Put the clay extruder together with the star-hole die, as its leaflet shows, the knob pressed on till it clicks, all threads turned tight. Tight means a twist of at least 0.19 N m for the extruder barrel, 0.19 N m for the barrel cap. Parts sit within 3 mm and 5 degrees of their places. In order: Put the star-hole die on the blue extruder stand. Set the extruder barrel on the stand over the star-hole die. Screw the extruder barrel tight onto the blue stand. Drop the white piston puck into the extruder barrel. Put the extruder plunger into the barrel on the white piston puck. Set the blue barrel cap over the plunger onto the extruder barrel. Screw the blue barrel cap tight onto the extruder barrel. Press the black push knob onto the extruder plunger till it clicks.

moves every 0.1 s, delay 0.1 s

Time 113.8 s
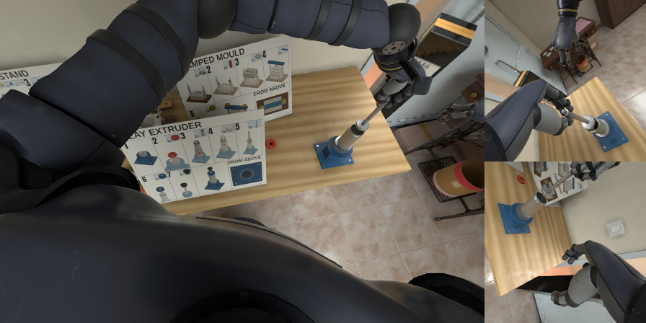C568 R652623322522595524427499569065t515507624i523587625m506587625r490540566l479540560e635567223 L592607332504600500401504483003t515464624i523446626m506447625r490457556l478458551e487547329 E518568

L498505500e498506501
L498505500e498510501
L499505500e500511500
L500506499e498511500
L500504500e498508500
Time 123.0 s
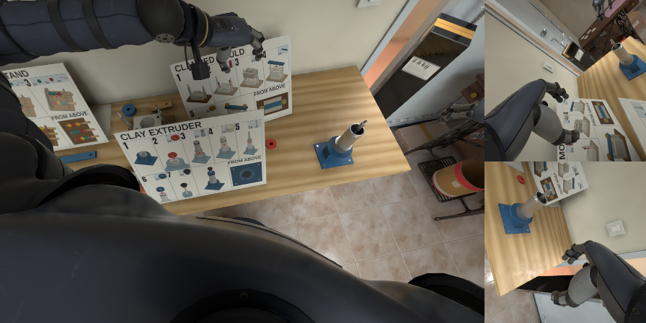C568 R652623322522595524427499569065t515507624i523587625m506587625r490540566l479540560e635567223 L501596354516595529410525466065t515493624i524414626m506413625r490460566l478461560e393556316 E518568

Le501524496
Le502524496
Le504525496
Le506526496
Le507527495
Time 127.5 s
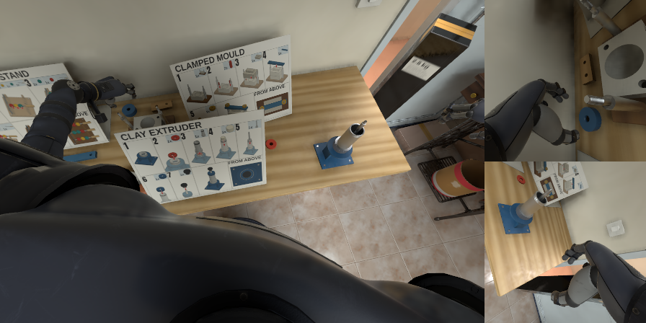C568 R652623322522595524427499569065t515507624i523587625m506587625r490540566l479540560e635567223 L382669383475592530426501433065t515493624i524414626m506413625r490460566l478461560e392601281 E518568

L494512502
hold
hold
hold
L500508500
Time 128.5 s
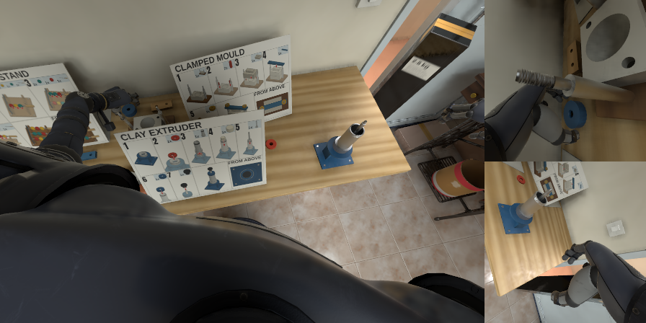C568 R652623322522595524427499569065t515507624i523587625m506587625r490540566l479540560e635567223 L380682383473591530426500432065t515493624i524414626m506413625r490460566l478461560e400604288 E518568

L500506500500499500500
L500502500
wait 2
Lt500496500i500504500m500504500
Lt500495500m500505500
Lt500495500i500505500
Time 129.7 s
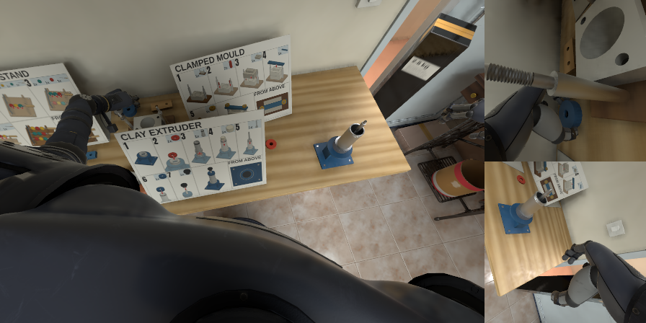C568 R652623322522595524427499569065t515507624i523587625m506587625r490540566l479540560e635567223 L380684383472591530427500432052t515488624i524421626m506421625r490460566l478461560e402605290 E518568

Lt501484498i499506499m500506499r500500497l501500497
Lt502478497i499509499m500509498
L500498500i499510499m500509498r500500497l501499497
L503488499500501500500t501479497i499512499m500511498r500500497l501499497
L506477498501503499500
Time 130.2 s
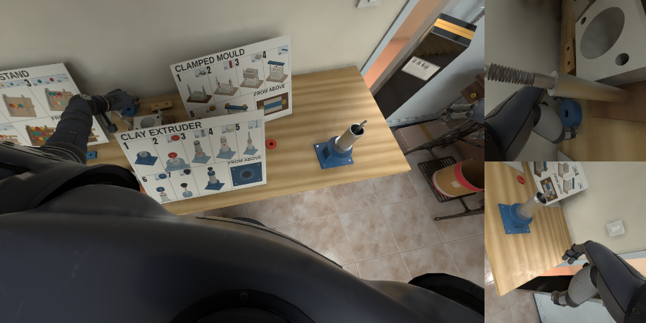C568 R652623322522595524427499569065t515507624i523587625m506587625r490540566l479540560e635567223 L380684383472591530427500432049t515485624i524421625m506421625r490460563l479461557e401605290 E518568

L511467496501505497500r500500497l500500498
L516460495500506496500r500499497l500500498
L522455494500507496500
L526453494499507496500t502479496r500499497l500499498
L529452493499507496500e479482487
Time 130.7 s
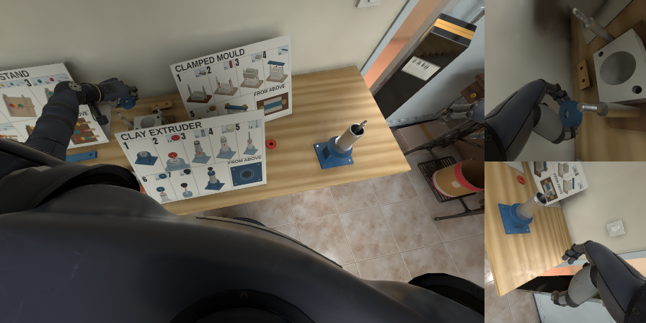C568 R652623322522595524427499569065t515507624i523587625m506587625r490540566l479540560e635567223 L388666381480592533421504439049t515486624i524422626m506422625r490459559l479460553e392601279 E518568

L531453493499508497500
L534455492499508498500r500499499l500499499
L536457492499507498500
L538459491499507499500
L540461490499507499500
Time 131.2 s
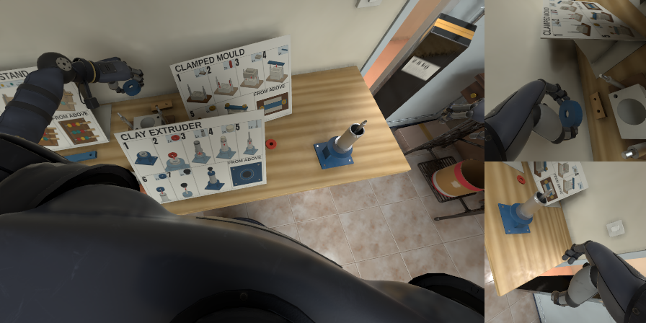C568 R652623322522595524427499569065t515507624i523587625m506587625r490540566l479540560e635567223 L406641377488594533413507450049t515486624i524422626m506422625r490458557l478459551e382592273 E518568

L542464490499507499500
L544466490499508498500
L546469489499508498500
L547471489499507498500
L548474489500507498500
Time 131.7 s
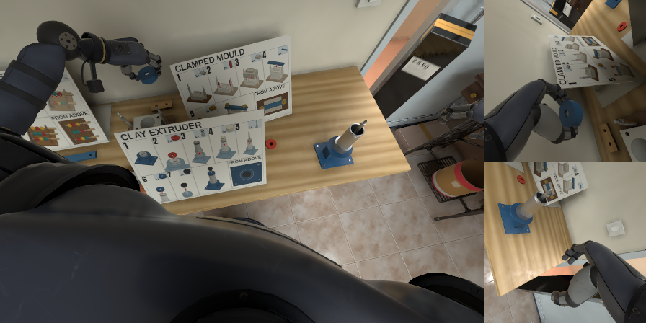C568 R652623322522595524427499569065t515507624i523587625m506587625r490540566l479540560e635567223 L433620370495594533407507464049t515486624i524422626m506422625r490458556l478458551e379585278 E518568

L550476488500508497500
L551479488499508497500
L551481488499508497500
L552484487499508497500
L553486487500507497500
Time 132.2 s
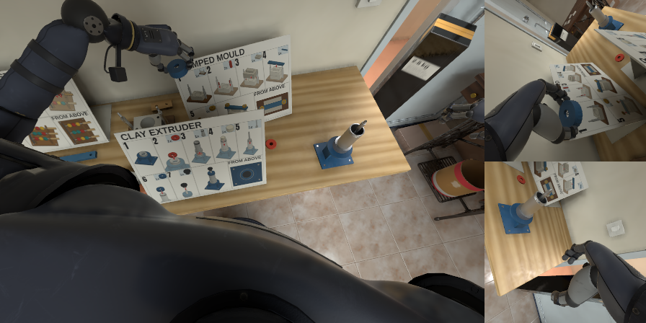C568 R652623322522595524427499569065t515507624i523587625m506587625r490540566l479540560e635567223 L458609364502595532403510476049t515486624i524422626m506422625r490458556l478458551e383585288 E518568

L554488488500507497500
L554490487499508497500e534520527
L554492487499508497500e538520525
L554495487500508497500
L554497487500508497500
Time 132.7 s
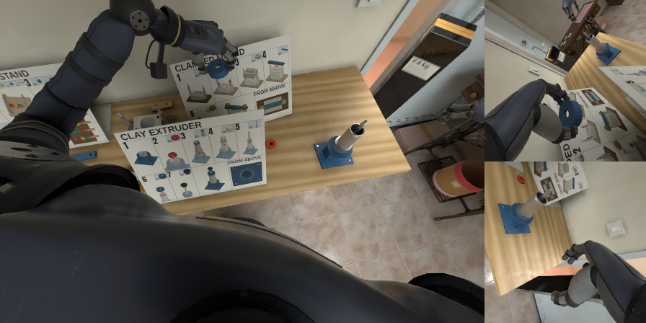C568 R652623322522595524427499569065t515507624i523587625m506587625r490540566l479540560e635567223 L488603357511595530402515490049t515486624i524422626m506422625r490458556l478458551e400594303 E518568

L554498487499507497500
L554499487499507497500
L555501487500507497500
L554504487500507498500
L554505486500508498500
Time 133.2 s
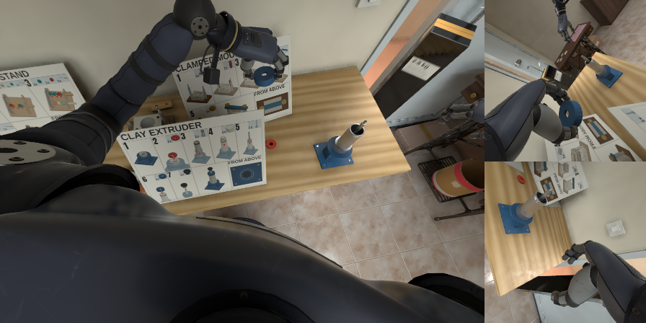C568 R652623322522595524427499569065t515507624i523587625m506587625r490540566l479540560e635567223 L519602349520594527402519504049t515486624i524422626m506422625r490458556l478458551e423600313 E518568

L554506486500508497500
L554508487500507497500e544507502
L553510487500507498500e544505500
L553511487501507499500e542500501
L553513487503506501500e538489508
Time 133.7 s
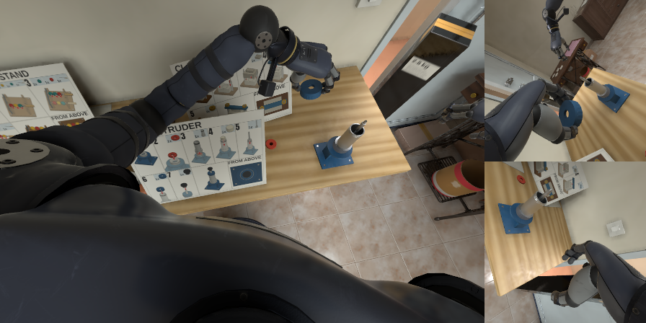C568 R652623322522595524427499569065t515507624i523587625m506587625r490540566l479540560e635567223 L549607341526594523404522518049t515486624i524422626m506422625r490458556l478458551e448603316 E518568

L553514487506506504500e540486507
L552516488508505506500e546488501
L550517487509504507500e547487497
L544516488508504507500e540481501
L537514490507503506500e532476504
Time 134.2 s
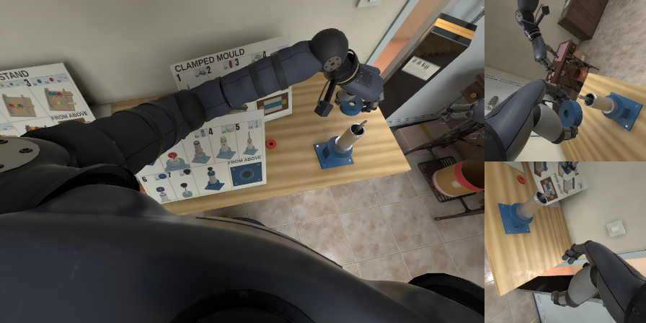C568 R652623322522595524428499569065t515507624i523587625m506587625r490540566l479540560e635567223 L580616334519593532405509531049t515486624i524422626m506422625r490458556l478458551e476594318 E518568

L527512493506502504500e525478504
L519509495504502503500e518481503
L509506498e510490502
hold
hold
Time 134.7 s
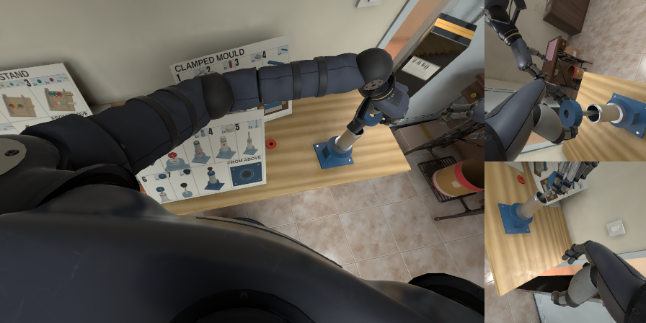C568 R652623322522595524427499569065t515507624i523587625m506587625r490540566l479540560e635567223 L592621331514591538406500535049t515486624i524422626m506422625r490458556l478458551e485586319 E518568

L499499500
hold
hold
L500501500
L500503500
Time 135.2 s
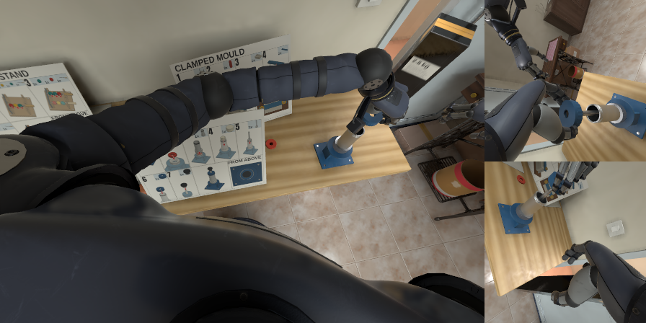C568 R652623322522595524427499569065t515507624i523587625m506587625r490540566l479540560e635567223 L592621331514591538406500535049t515486624i524422626m506422625r490458556l478458551e485586319 E518568

L500505500501500500500e499497502
L500506500e499495503
L499505501e499496503
L499505500e499496503
L499505500e499495504
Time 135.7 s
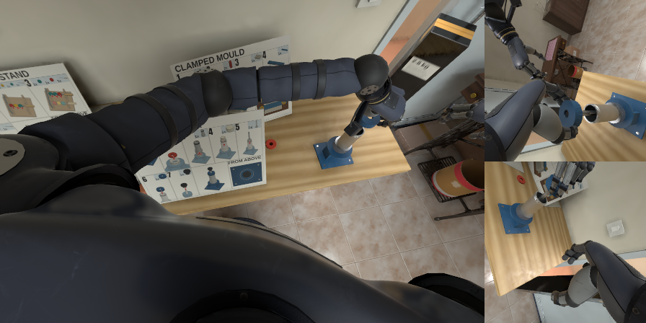C568 R652623322522595524427499569065t515507624i523587625m506587625r490540566l479540560e635567223 L592624331514591539406500535049t515486624i524422626m506422625r490458556l478458551e484585320 E518568

L500505500e499496503
L500506500e500497502
L500505500e500496502
L499505500e499495503
L499505500e500495503
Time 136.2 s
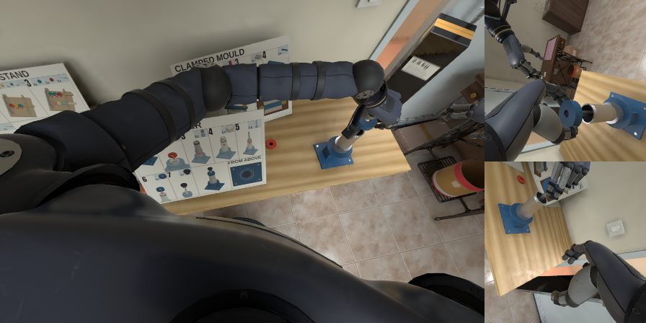C568 R652623322522595524427499569065t515507624i523587625m506587625r490540566l479540560e635567223 L592627331514591539406500535049t515486624i524422626m506422625r490458556l478458551e484583321 E518568

L500505500e500496502
L500505499e501496502
L500505499e500496502
L500505500e500496502
L499505500e501496502
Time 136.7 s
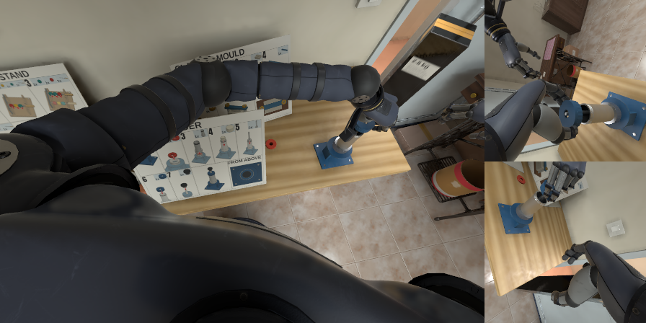C568 R652624322522595524427499569065t515507624i523587625m506587625r490540566l479540560e635567223 L592630331514591539406500535049t515486624i524422626m506422625r490458556l478458551e484580323 E518568

L499505500e500498501
L500505500
L500505500
L500506500
L499506500
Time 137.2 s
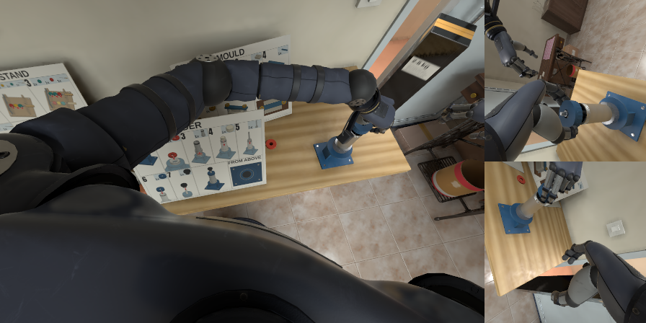C568 R652623322522595524427499569065t515507624i523587625m506587625r490540566l479540560e635567223 L592633331514591539406500535049t515486624i524422626m506422625r490458556l478458551e484580323 E518568

L499505499
L500505500
L500505500
L500505499
L499505500
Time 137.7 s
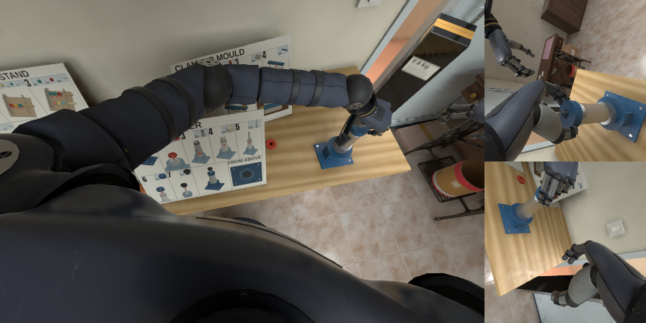C568 R652623322522595524427499569065t515507624i523587625m506587625r490540566l479540560e635567223 L592636331514591539406500535049t515486624i524422626m506422625r490458556l478458551e484581322 E518568

L499505500
L499506500
L500506500
L500506501
L500506501
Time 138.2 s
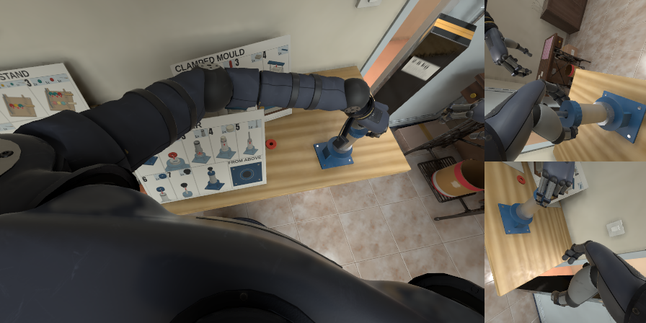C568 R652623322522595524427499569065t515507624i523587625m506587625r490540566l479540560e636567223 L592639331515591539406500535049t514486624i524423626m506422625r490458556l478458551e485583321 E518568

L500500501
hold
hold
hold
hold
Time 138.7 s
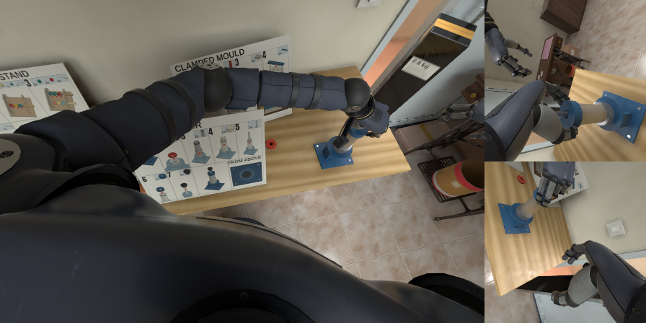C568 R652623322522595524427499569065t515507624i523587625m506587625r490540566l479540560e635567223 L592638331514591539406500535049t515486624i524423626m506422625r490458556l478458551e485582321 E518568

hold
Lt501487499i499506499m500506499
Lt500498500i500501500m500501500
L500500501t500501500i500499500m500499500
Lt500502500i500497500m500497500
Lt500503500i500496500m500496500
Lt500505500i500493500m500494500r500501501l500501501
Lm500496500r500500503l500500503
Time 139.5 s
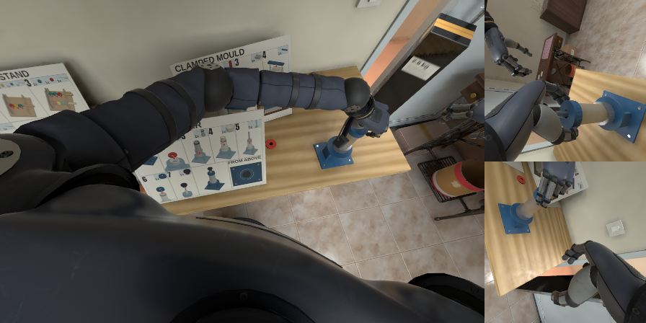C568 R652623322522595524427499569065t515507624i523587625m506587625r490540566l479540560e635567223 L592638331514591539406500535055t515489624i524420626m506419626r490458556l478458551e485582321 E518568

Lt500501500i500497500r500501504l500501503
Lr500501507l501502506
hold
L500494499r500501505l500500503
L500481500l500500502
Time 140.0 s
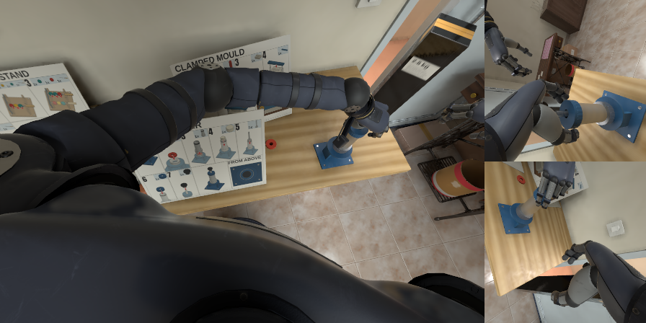C568 R652623322522595524427499569065t515507624i523587625m506587625r490540566l479540560e635567223 L592638331514591539406500535062t515492624i524415626m506415626r490460563l479461557e485582321 E518568

L496469504499499499500
L489464513497498497500e485481517
L481465524495498495500e474482519
L472470534493497492500e464492517
L465477539491495491500e457498514
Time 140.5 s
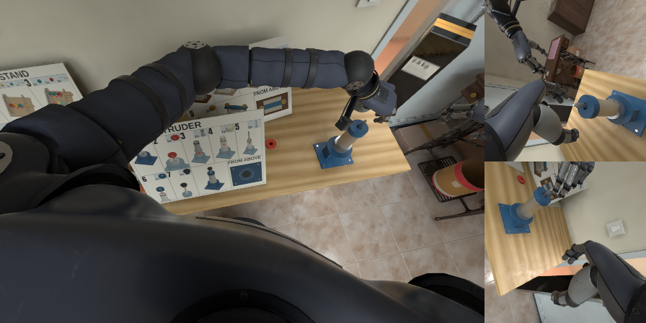C568 R652623322522595524427499569065t515507624i523587625m506587625r490540566l479540560e635567223 L587623337517592536406505532061t515492624i524415626m506415626r490460566l478461559e478575328 E518568

L462482541492495491500
L461484540494495492500
L459487537496494495500
L458488535498493498500i499500500
L457490535500493500500
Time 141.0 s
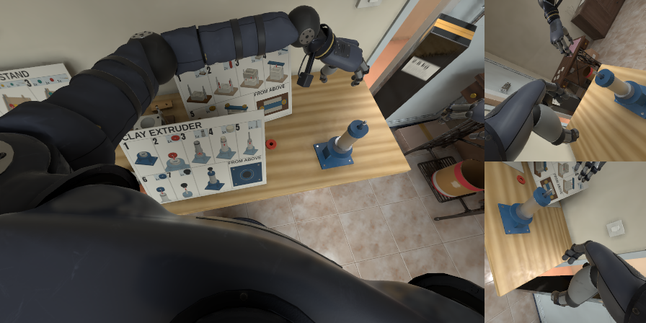C568 R652624322522595524427499569065t515507624i523587625m506587625r490540566l479540560e635567223 L568613358528592526405523521061t515492624i524415626m506415626r490460566l478461559e455575333 E518568

L456492533500493501500e466491502
L454494531500492501500
L452494529501492501500
L451496527501493502500
L450498525500493502500
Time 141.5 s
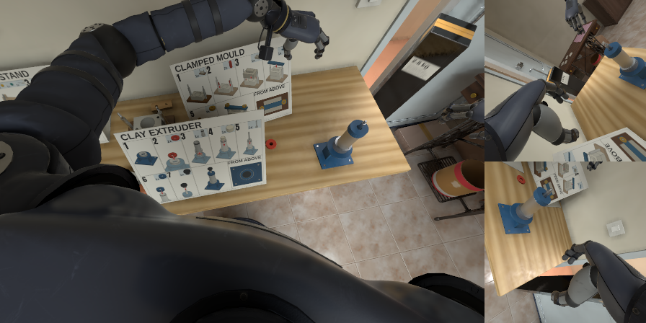C568 R652624322522595524427499569065t515507624i523587625m506587625r490540566l479540560e635567223 L542608376524592530403523507061t515492624i523415626m506415626r490460566l478461559e435572333 E518568

L449499523500492502500
L448500521500492502500e466492491
L448501518500493501500
L449501516501493501500
L454502513500494502500
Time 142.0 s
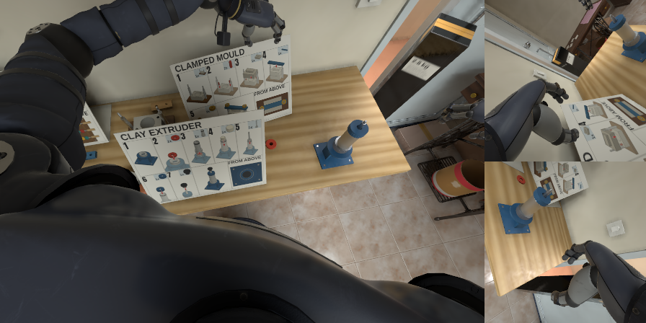C568 R652623322522595524427499569065t515507624i523587625m506587625r490540566l479540560e635567223 L514608388517593534402520494061t515492624i523415626m506415626r490460566l478461559e417569329 E518568

L461502509500495502500
L468503507500495501500
L477502505
L489501502
L498500500500499501500
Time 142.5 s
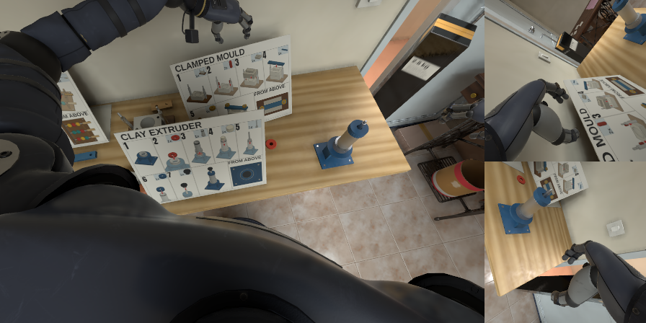C568 R652623322522595524427499569065t515507624i523587625m506587625r490540566l479540560e635567223 L494609394512593535403518485061t515492624i523415626m506415626r490460566l478461559e405568323 E518568

L501500500
L501500500500500500500
hold
hold
hold
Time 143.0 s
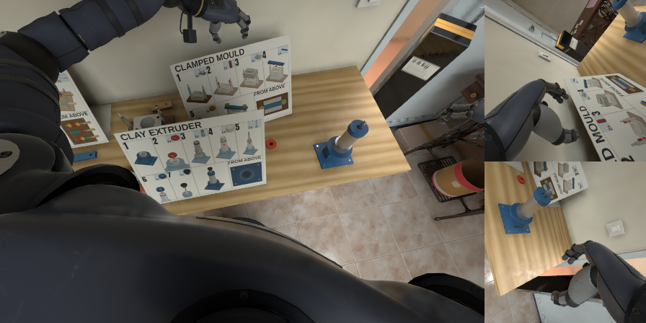C568 R652623322522595524427499569065t515507624i523587625m506587625r490540566l479540560e635567223 L493609394511593535403518484061t515492624i523415626m506415626r490460566l478461559e405568323 E518568

Le502509498
Le505519496
Le507523495
Le508523495
Le509523495
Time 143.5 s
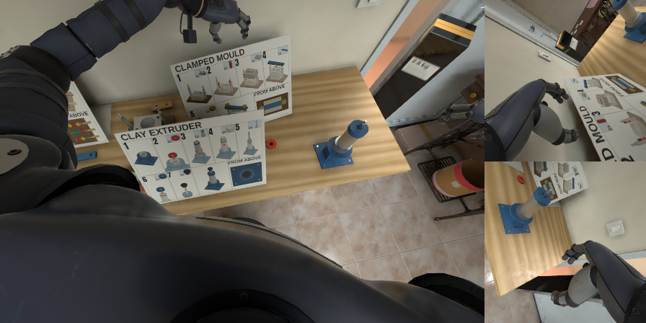C568 R652624322522595524427499569065t515507624i523587625m506587625r490540566l479540560e635567223 L493609394511593535403518484061t515492624i523415626m506415626r490460566l478461559e407575321 E518568

Le511523495
Le513523495
Le515523494
Le517523494
Le519523494
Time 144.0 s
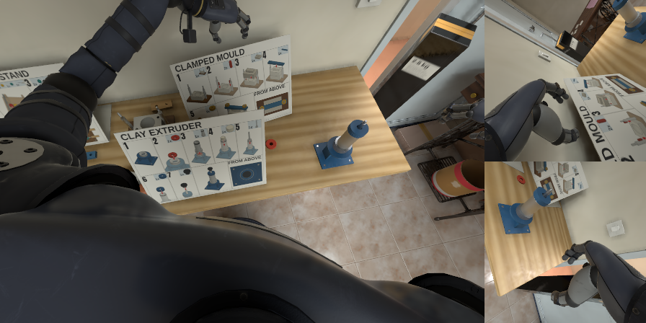C568 R652623322522595524427499569065t515507624i523587625m506587625r490540566l479540560e635567223 L493609394511593535403518484061t515492624i523415626m506415626r490460566l478461559e415590318 E518568

Le515517496
hold
hold
hold
L486501501500498500500t500495500i500504500m500505500
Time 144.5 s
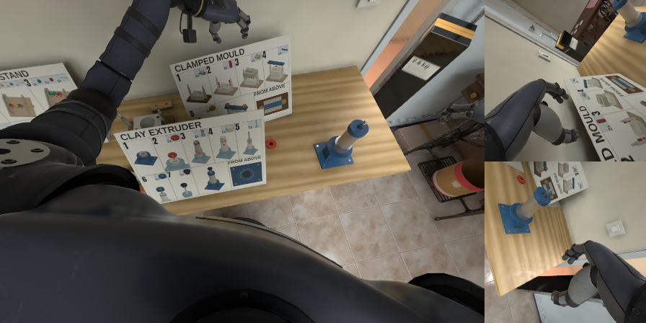C568 R652623322522595524427499569065t515507624i523587625m506587625r490540566l479540560e635567223 L493609394511593535403518484061t515492624i523415626m506415626r490460566l478461559e419594317 E518568

L472503503500496501500
L461504504500495501500t500495500i500504500m500505500
L454505503500494501500t500496500i500504500m500504500
L448506501500493501500t501500500i500500499m500501500
L445507499500493502500t501495499i500503499m500503499r500500499
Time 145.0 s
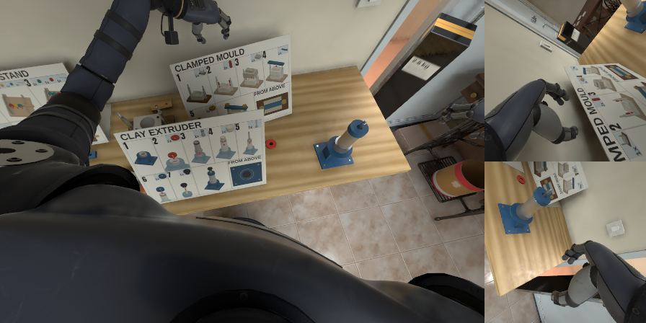C568 R652623322522595524427499569065t515507624i523587625m506587625r490540566l479540560e635567223 L477611395507593536404516477051t515486624i523419626m506421626r490460566l478461559e410593312 E518568

L444508497500493502500t500498500i500503500m500501500r500499500
L445509495499492501500t500494499m500504499
L445511492499492502500t500500501m500500501r500500501
L445511490500492502500m500499500
L446511487500492502500m500499500
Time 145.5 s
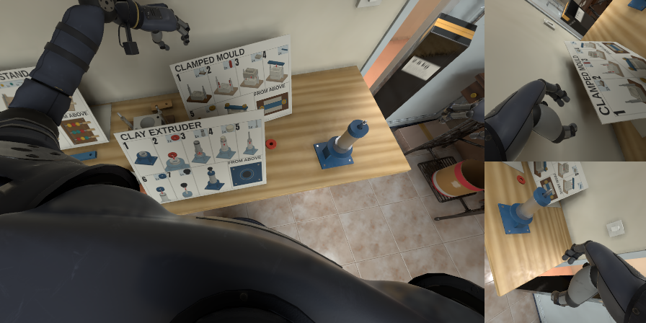C568 R652623322522595524427499569065t515507624i523587625m506587625r490540566l479540560e635567223 L446615393499593536408514463043t515481624i523423625m506425625r490459566l478461559e392589299 E518568

L446512484499493502500e477490470
L447513482499493502500
L448515480499492502500
L450515478499492502500
L451516475499492502500
